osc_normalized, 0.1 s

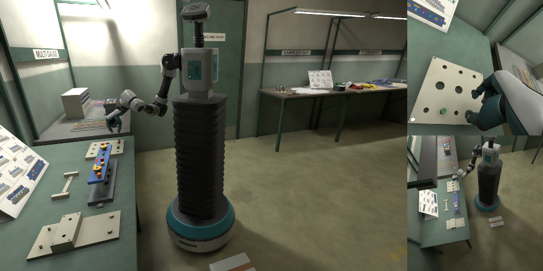R 355 -404 125, 1 0 -100, 28 -96 0, 14, tips 15 27 124, 15 68 126, 6 44 74, -10 40 66, -21 39 59. Base. Camera 1258 470 555, -87 -31 -38, -33 94 0

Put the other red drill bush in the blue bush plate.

[-0.062, -0.035, -0.077, 0.003, -0.004, -0.007, 0.72, 0.000, 0.000, 0.000, 0.000, 0.000, 0.000, 0.000, 0.000, 0.000, 0.000, 0.000, 0.000, 0.000, 0.000, 0.000, 0.000, 0.000, 0.000]
